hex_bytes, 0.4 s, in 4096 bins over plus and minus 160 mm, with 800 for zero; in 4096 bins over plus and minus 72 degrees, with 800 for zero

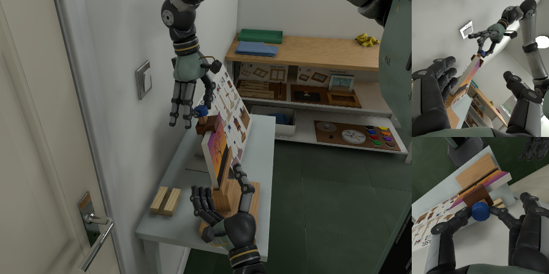R -10 371 713, 21 98 -5, -63 9 -77, 29, tips 0 -23 145, 23 78 145, 0 23 147, -23 86 142. L 32 460 526, -28 -41 87, 71 -70 -10, 90, tips 0 55 145, 23 -53 147, 0 -53 147, -23 -52 147. Base. Camera 727, 0 54 84, 100 0 0

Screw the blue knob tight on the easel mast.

8017FD8057FC7F7D5EE3E800800800800800800800800800800800800800800800800800800483800800800800800800800800800800800800800800800
